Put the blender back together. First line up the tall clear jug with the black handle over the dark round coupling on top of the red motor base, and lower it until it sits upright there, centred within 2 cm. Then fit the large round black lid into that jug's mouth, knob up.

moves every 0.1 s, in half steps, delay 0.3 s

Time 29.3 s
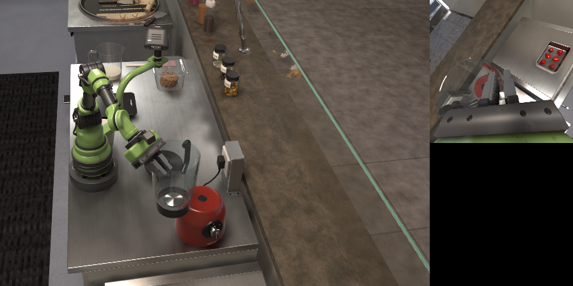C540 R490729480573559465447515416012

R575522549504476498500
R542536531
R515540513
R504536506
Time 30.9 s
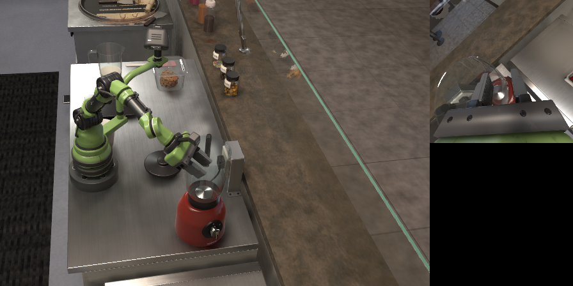C540 R511737491578560482466515407036

R486416531500490500500
R482428561498480500511
R478452595496468500500
R470478622496458502510
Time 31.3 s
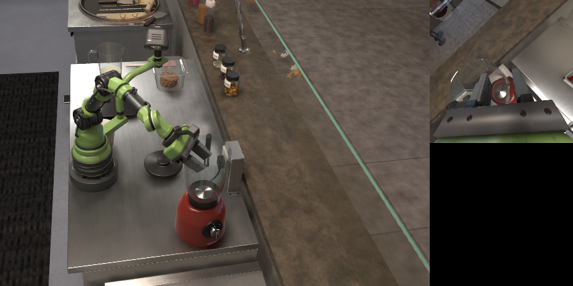C540 R509725494579560484469516406049

R466490636496452502500
R457494640496450502511
R451496639494450500500
R448504633494450500504
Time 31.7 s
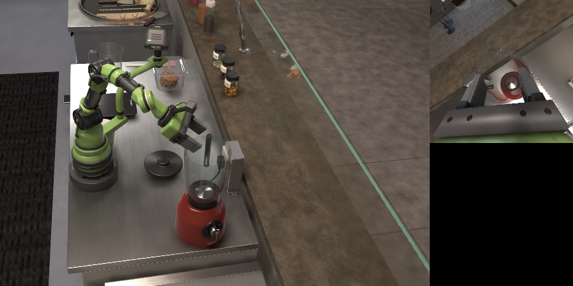C540 R505721511580560499488513402061

R446514627494450500500
R449532619496450500500
R453552613496450500500
R460576604496450500500
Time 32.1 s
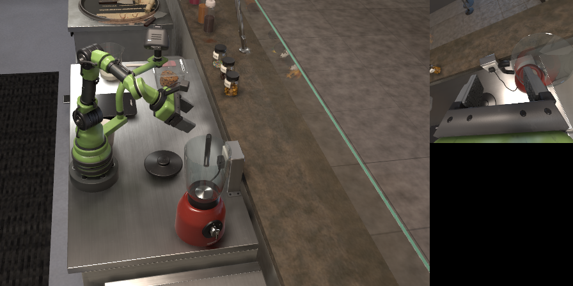C540 R495721536577560521520509402076

R466596592496452498500
R473614580498452498500
R476624571498456500500
R478630563498456500500
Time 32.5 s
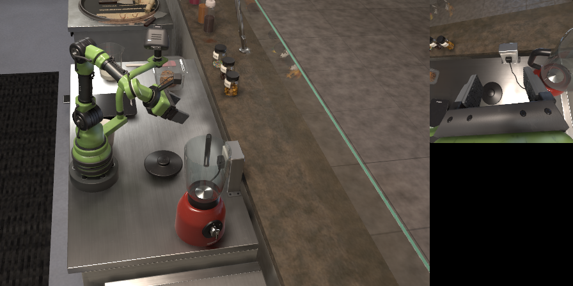C540 R489732552570560538544506410076

R476630559498458500500
R474632557496458498500
R471630554496460498500
R469630552496458498500
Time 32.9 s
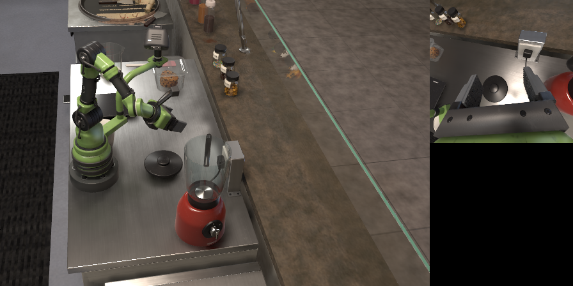C540 R486753563559559555565505424076

R467630550498458498500
R465628548498458498500
R463624544498460496500
R466608538496466496500
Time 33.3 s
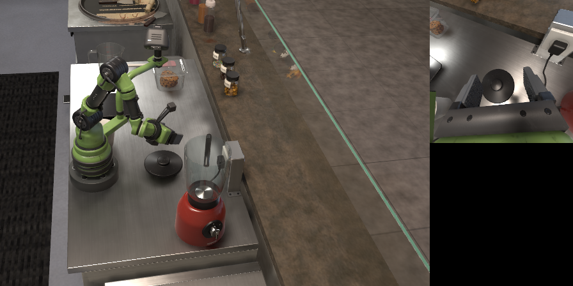C540 R481776572545559566581503442076

R472586528498472498500
R481558517498482500500
R492530507498490500500
hold
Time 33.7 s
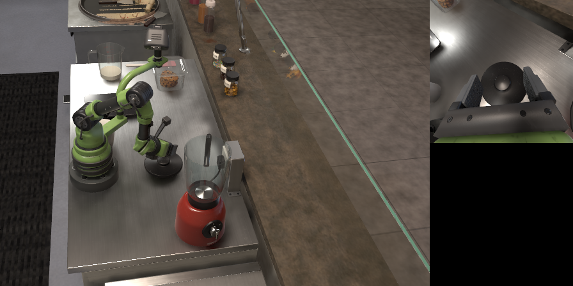C540 R475796579531559574592500461076

hold
hold
R504522506
R507544512
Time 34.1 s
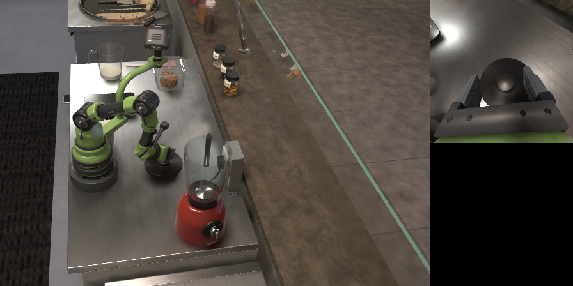C540 R474799580529560575593500464076

R509560517
R507558514
R505546510
R504532504
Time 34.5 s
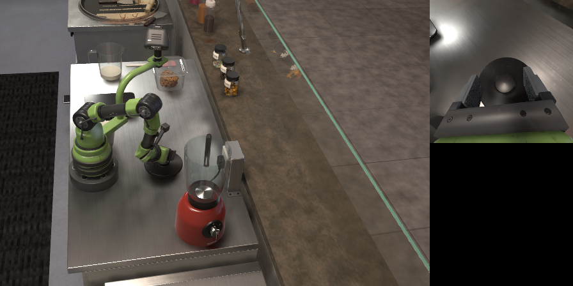C540 R475804582529560575593500464076

R502518502500500500500
R500508500
hold
R500500500500500500460
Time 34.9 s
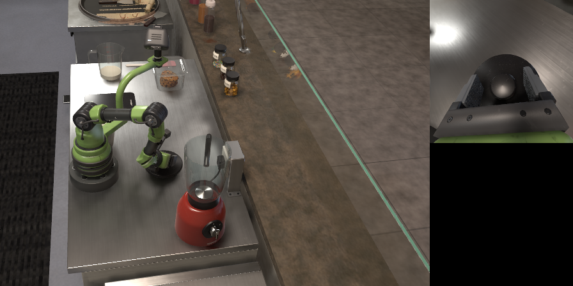C540 R476811583529560575593500464076

R500500500500500500460
R500500500500500500460
R500500500500500500460
R500496500500500500490
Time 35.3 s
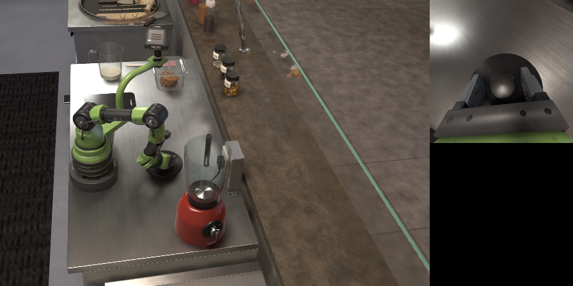C540 R476811583529560575593500464051

R500480500500500500490
R500458500500500500490
R500440500
R500430500
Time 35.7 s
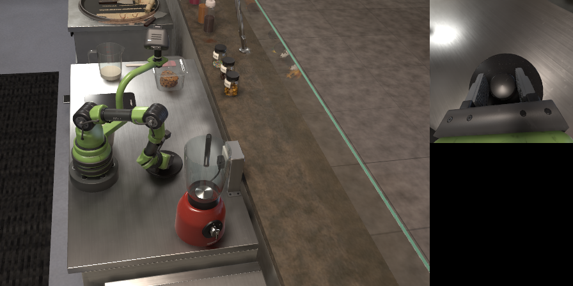C540 R476809583529560575593500464051

R500438500
R500452500
R500472500
hold
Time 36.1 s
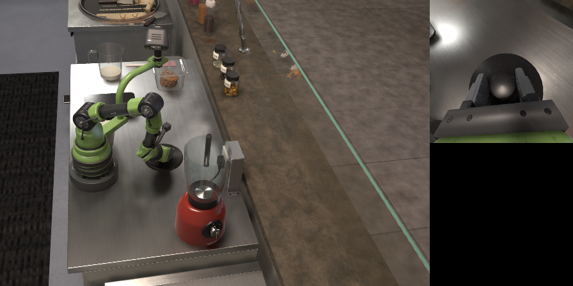C540 R476800583529560575593500464051

hold
hold
hold
R502470496500510500500
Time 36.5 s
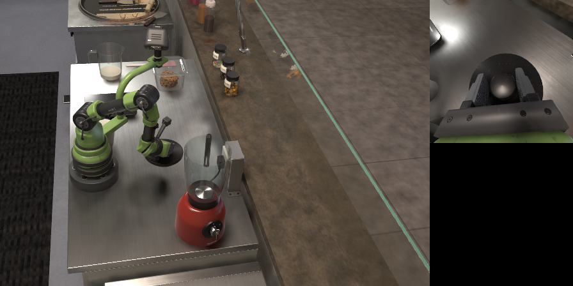C540 R476796583529560575593500464051

R507440490500522500500
R513404483500534500500
R519384477500540500500
R530374472500544500500
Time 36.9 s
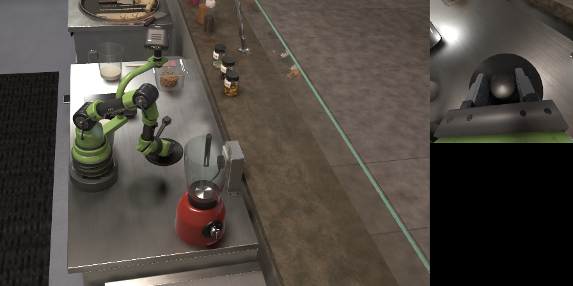C540 R476792582533560573591500459051

R538372468500544500500
R548374463502544498500
R555376457502542498500
R557376453500542498500
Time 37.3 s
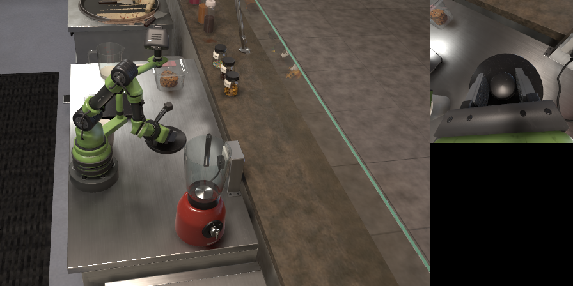C540 R481769577551561562577500436051

R557376449500540500500
R555376449500542500500
R551378445500542498500
R550380439500542498500
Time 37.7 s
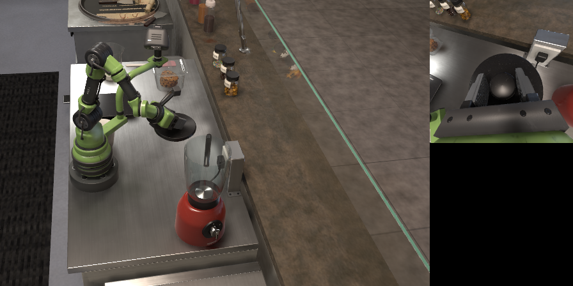C540 R490751571562560550563500422051

R548384431500544498500
R549394419502544500500
R550406409502546498500
R551424393502546498500
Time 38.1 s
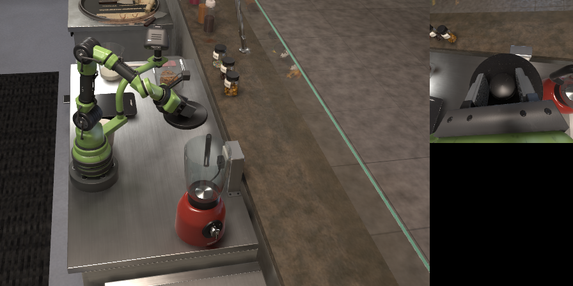C540 R498731560572561534542500409051

R551442383500544498500
R550464373500542500500
R546482367500540500500
R537494362500538500500
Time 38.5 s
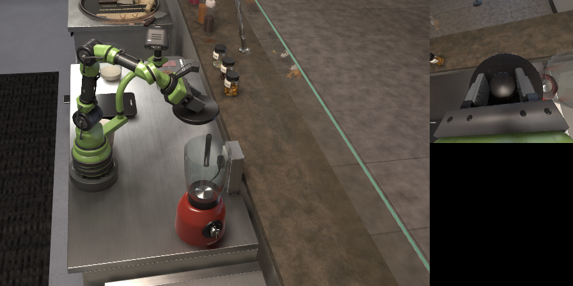C540 R507717544578560514518500402051

R527500361500536498500
R518512377500532498500
R510524400500526500500
R506534436
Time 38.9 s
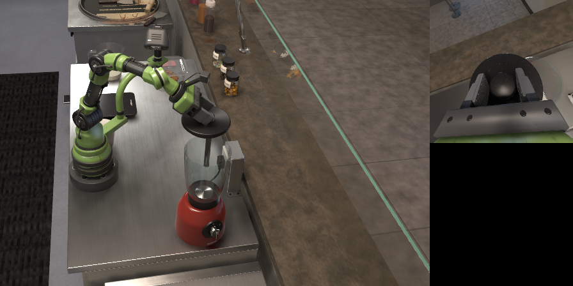C540 R514714518579560495493500400051

R502540468
R501540490500502500500
R498540498
R498536500
